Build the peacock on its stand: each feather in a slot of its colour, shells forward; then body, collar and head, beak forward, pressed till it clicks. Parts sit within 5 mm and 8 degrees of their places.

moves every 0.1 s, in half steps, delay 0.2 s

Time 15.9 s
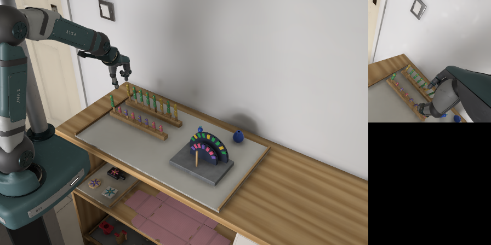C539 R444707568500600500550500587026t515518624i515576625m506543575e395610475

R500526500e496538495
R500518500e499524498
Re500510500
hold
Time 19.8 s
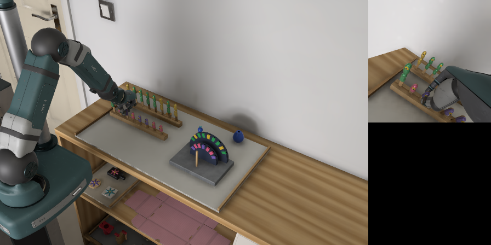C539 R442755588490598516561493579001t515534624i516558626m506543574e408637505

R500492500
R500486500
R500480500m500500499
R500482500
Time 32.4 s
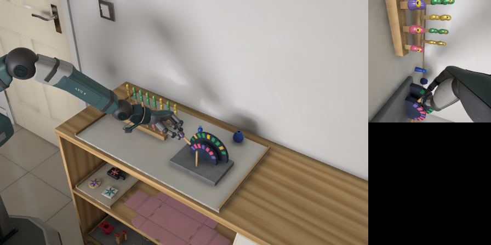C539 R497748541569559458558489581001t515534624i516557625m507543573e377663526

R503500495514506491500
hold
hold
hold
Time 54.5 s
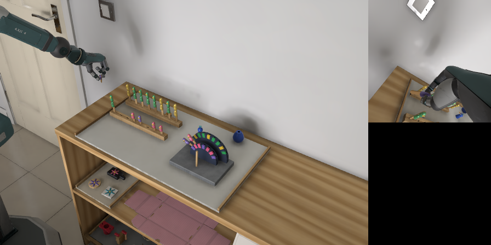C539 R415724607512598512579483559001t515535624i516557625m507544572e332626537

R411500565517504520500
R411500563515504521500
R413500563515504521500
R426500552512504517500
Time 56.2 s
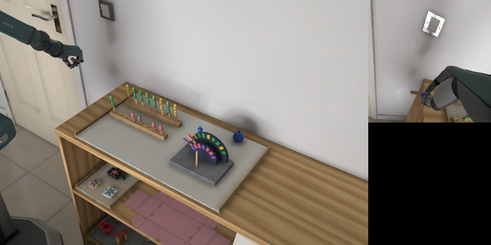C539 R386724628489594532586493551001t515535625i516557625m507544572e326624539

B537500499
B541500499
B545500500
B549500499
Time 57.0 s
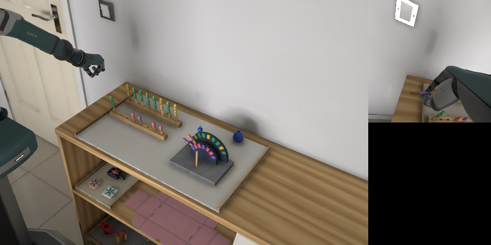C539 R413724609489594532586493551000t515535624i516557625m507544572e353624519

B567500499
B569500499
B571500499
Rt501501500 B574500499
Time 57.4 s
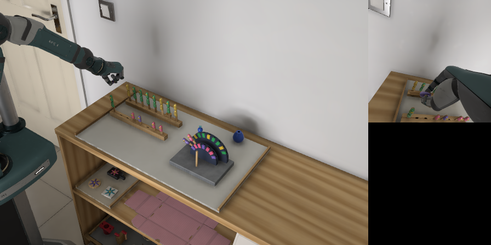C539 R434724593490594532586493551000t515535624i516557625m507544572e374624504

B576500499
B577500498
B578500498
B579500498
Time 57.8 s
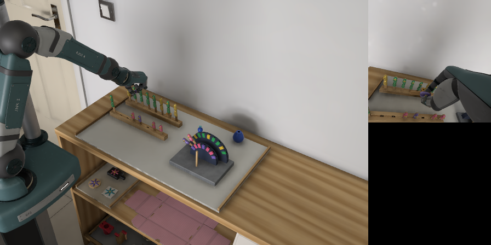C539 R458724575490594532586493550000t515535624i516557625m507544572e398624486

B579500499
B579500499
Rt500501500 B579500499
B579500498
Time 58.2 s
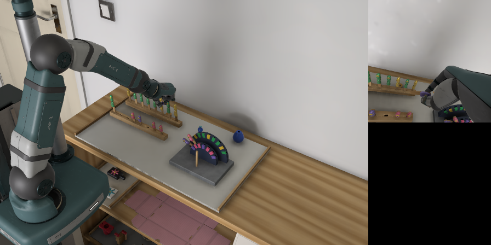C539 R485724555490594532586493550000t515535624i516557625m507544572e424624466

B579500498
B577500498
B575500499
B573500499
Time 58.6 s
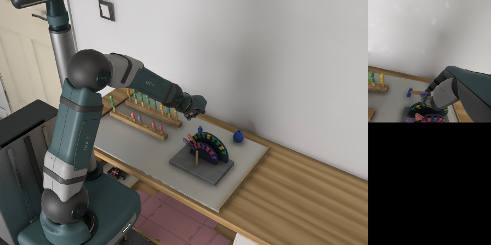C539 R511724536490594532587493550001t515535624i516557625m507544572e450624447

B572500499
B569500499
B566500499
B563500499
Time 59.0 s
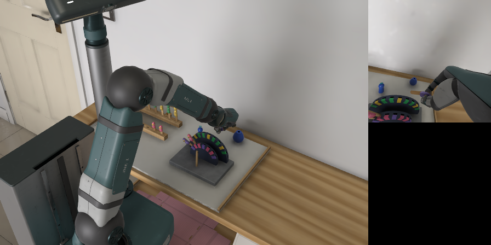C539 R536724517490594532587493549001t515535624i516557625m507544572e474624428

B560500499
B557500499
B553500499
B549500499
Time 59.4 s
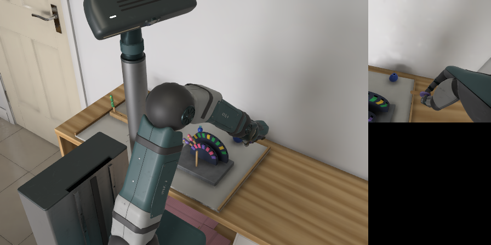C539 R557724501490594532587493549001t515535624i516557625m507544572e495624412

B544500499
B540500499
B536500499
B531500499
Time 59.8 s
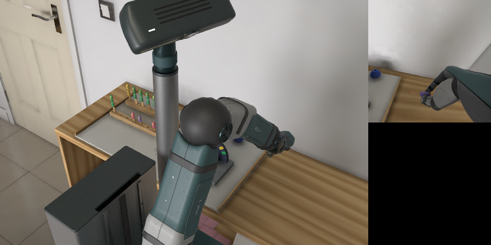C539 R574724488490594532587493549001t515535624i516557625m507544572e512624400

B526500500
B521500500
B516500500
B511500500
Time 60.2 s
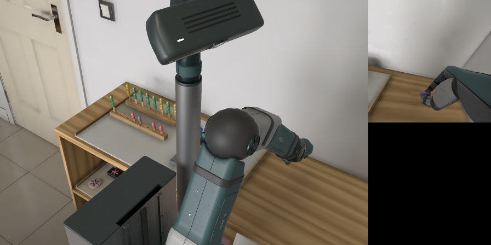C539 R585724480490594532587493549001t515535624i516557625m507544572e522624392

B506500500
B502500504
B500500516
B500500534
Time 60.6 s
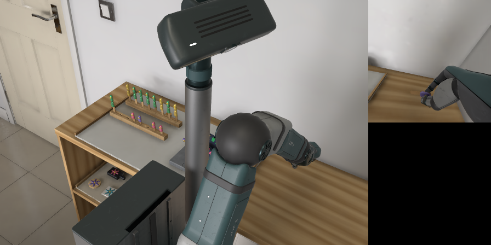C539 R589724477490594532587493549001t515535624i516557625m507544572e526624389

R498500501 B500500551
B500500563
R498500501 B500500570
B500500572
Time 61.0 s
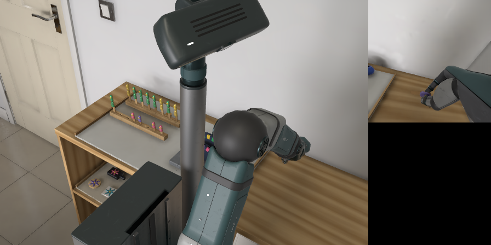C539 R580724484488594531583493556001t515535624i516557625m507544572e525624391

R500498500 B500500569
B500500561
B500500549
B500500533
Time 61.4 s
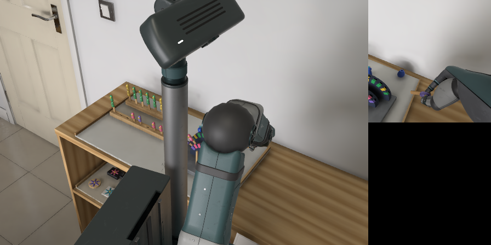C539 R555724499482594528570493571001t515535624i516557625m507544572e520624397

R502500499 B500500515
R504500499
hold
hold
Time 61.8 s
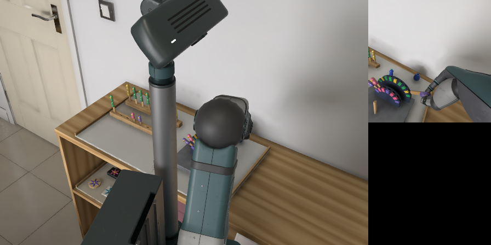C539 R541724505479594526562493578001t515535624i516557625m507544572e517624400

R497500499
hold
hold
hold
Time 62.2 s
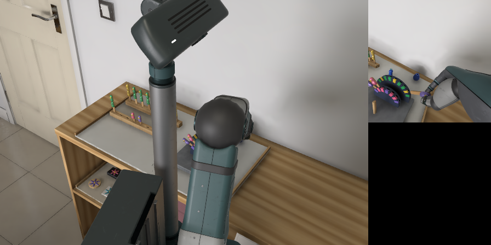C539 R542724505479594526562493578001t515535624i516557625m507544572e517624400

R497520505499494496500
R495542512497488490500
R491568519494482487500
R488580523493480485500
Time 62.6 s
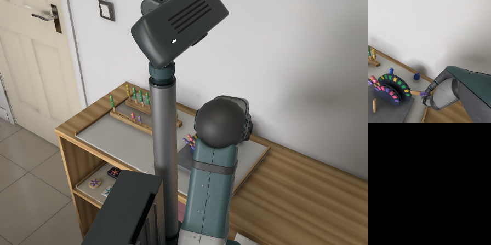C539 R542726505480595525560492579001t515535624i516557625m507544572e517624401

R486574521496482489500
R483556520500488492500
R484532515501494497500
R488516510
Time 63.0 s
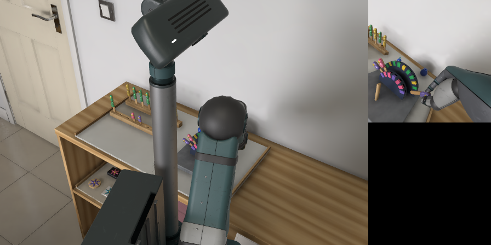C539 R539741510486597519549490587001t515535624i516557625m507544572e520631412

R493504504
hold
hold
hold
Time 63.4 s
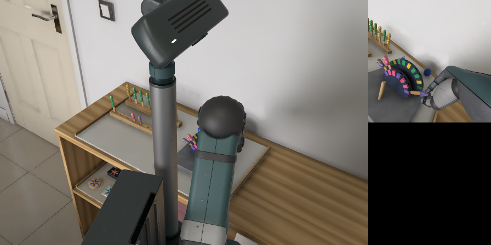C539 R537744512486597519547489587001t515535624i516557625m507544572e520633416

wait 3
R500500500
hold
hold
R501502502
R499502504500500500500
R499502504
R497502505
R497502503
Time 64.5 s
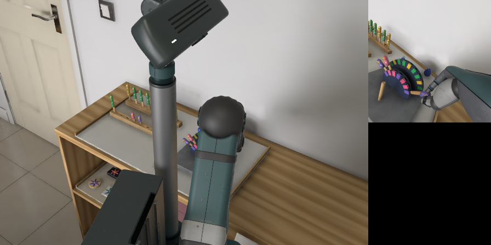C539 R537745512486597519547489587001t515535624i516557625m507544572e520634416

R497502503
hold
R498502501500500500500
hold
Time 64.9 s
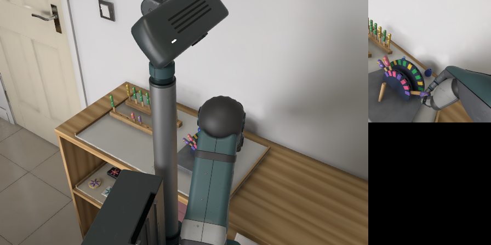C539 R537745513486597519547490587001t515535624i516557625m507544572e520634417

R500500500
hold
hold
R501506497
R501512497
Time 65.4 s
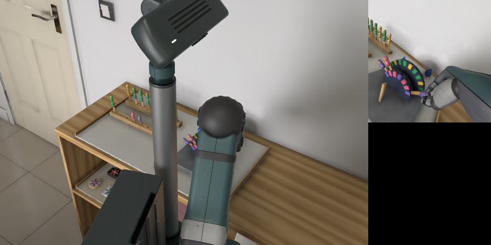C539 R537745513485597519547490587001t515535624i516557625m507544572e519634417

R499516498
R497518499
R492516502500498500500
R489514505
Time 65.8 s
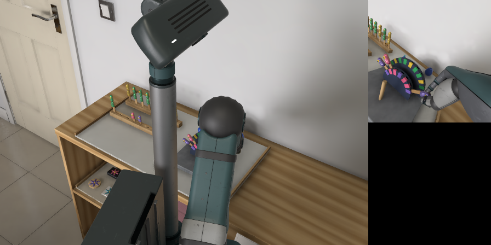C539 R537747513486597519547490587001t515535624i516557625m507544572e520635418

R490510507500498500500
R493508504500498500500
hold
R498500501t500499500i500501500
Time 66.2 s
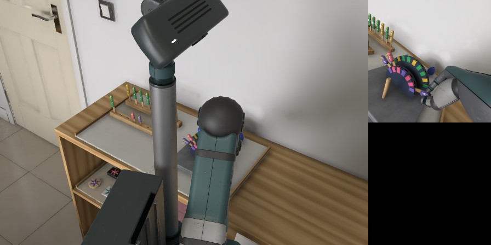C539 R535750514485597519546490588000t515535624i516557625m507544572e520637420

Rt500496500i500503500
Rt500494500i499506500
Rt500494500i499508500m500500501
Ri499506500
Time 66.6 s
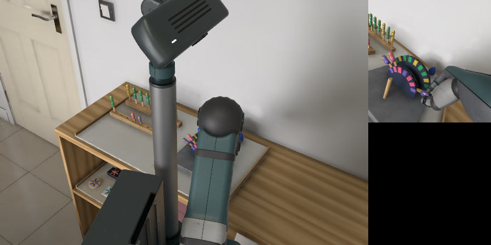C539 R535751514485597519546490588002t515534624i516558625m507544572e520637421

hold
Rm499500501
hold
hold
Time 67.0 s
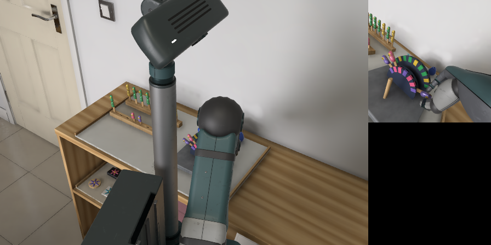C539 R535751514485597519546490588011t515528624i515565625m506544574e520637421

R507492496500502500500
R512484490
R517474482500504500500
R520466477500504500500t500499500i500501500
R513452469500504500500
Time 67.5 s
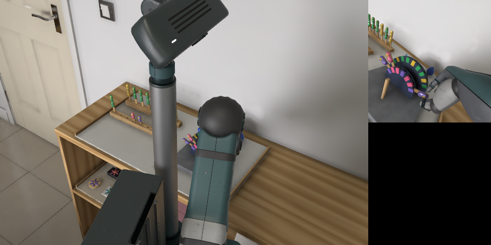C539 R536749513486597519547490588011t515528624i515565625m506544574e520636419

R503444461i500502500
R496450461t500499500
R495462470
R497480484
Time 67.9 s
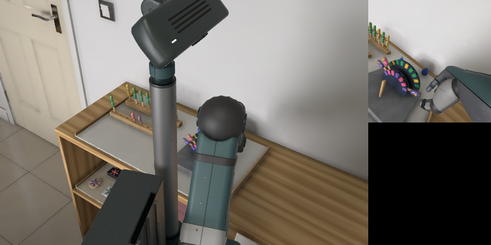C539 R538739506486597520549489587012t515527624i515566625m506544574e519630411

hold
hold
hold
hold
R500498500
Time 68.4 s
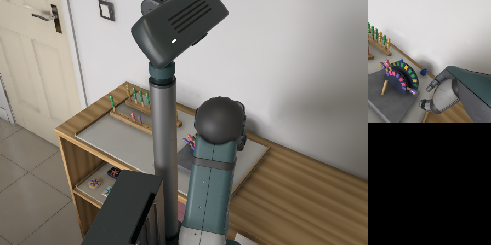C539 R538735503486597519549490587013t515527624i515567625m506544574e518626405

hold
R501498502
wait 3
B500500496
B500500484
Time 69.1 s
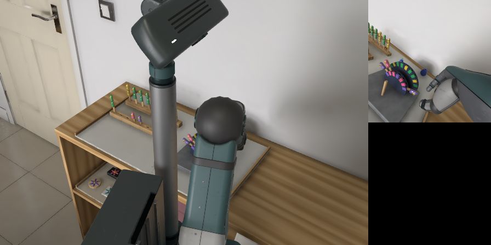C539 R538735504486597519549490587013t515527624i515567625m506544574e518627405

B500500466
R501500497 B500500449
R501500497 B500500437
R502500499 B500500431
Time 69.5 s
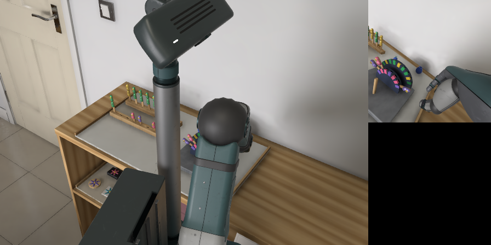C539 R546735501487597520554490583013t515527624i515567625m506544574e519627404

B500500429
B500500433
B500500443
B500500457
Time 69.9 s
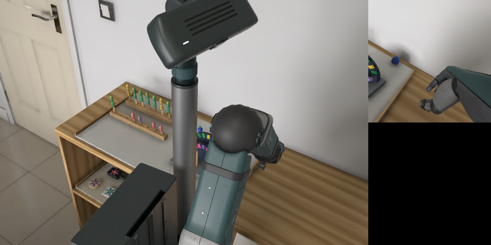C539 R570735488492597522569490571013t515527624i515567625m506544574e525627399

B500500474
R498500501 B499500490
B493500499
R498500501 B484500500
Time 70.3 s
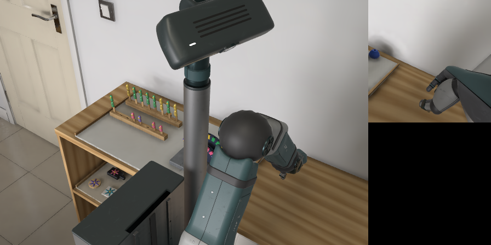C539 R583735478494597523577490563013t515527624i515567625m506544574e528627394

B474500499
B464500498
B455500498
B448500497
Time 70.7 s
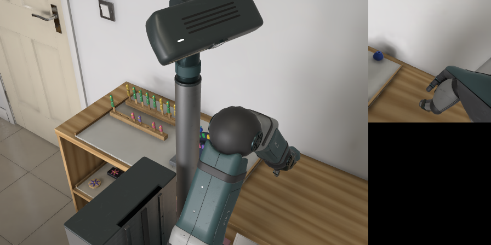C539 R577735483494597523577490563013t515527624i515567625m506544574e524627398

B442500497
B436500496
B431500496
B428500496
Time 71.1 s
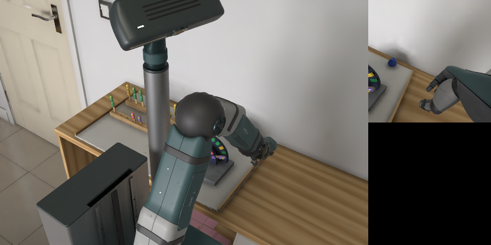C539 R560735495494597523577490563013t515527624i515567625m506544574e508627410

B426500496
B426500495
B428501495
B430501495
